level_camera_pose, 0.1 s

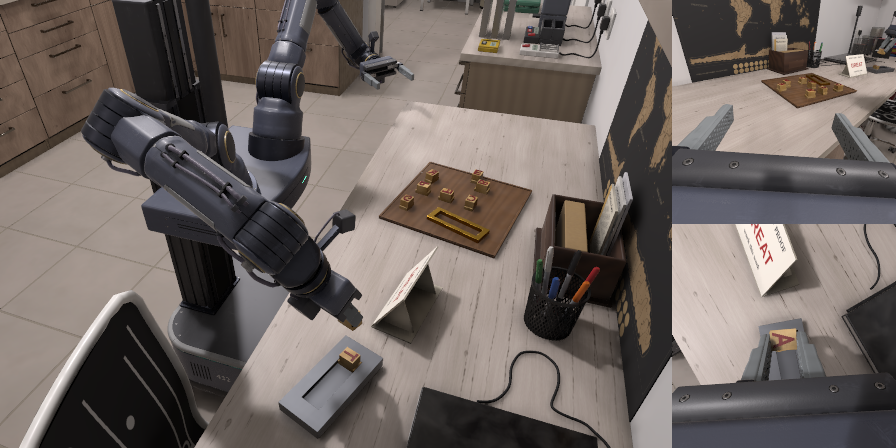R 10 568 530, 41 87 27, 70 -11 -71, 27. L 172 563 1476, 44 7 -89, -90 5 -44, 110. Base. Camera 1450, -1 60 80, 100 1 0
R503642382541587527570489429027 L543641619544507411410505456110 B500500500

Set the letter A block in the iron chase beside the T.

R500651377540587530575488434000
